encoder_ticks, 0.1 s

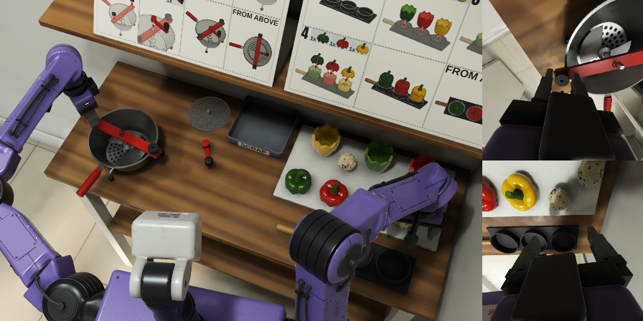R joints 163 -10 -32 115 39 -66 -23, 408 -399 108, 0 0 -100, 0 -100 0, 94. L joints 117 60 71 77 -38 -120 13, 551 426 118, 0 0 -100, -68 -73 0, 38. Torso joints 616. Base. Camera -131 -185 1268, 48 15 -87, 22 -97 -4
3898,1936,1680,3362,2491,1296,1783,94,3378,2736,2854,2925,1620,681,2196,38,616,0,0,2048

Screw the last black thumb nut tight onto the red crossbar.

3898,1936,1679,3362,2491,1296,1783,94,3438,2721,2764,2922,1640,719,2576,38,616,0,0,2048
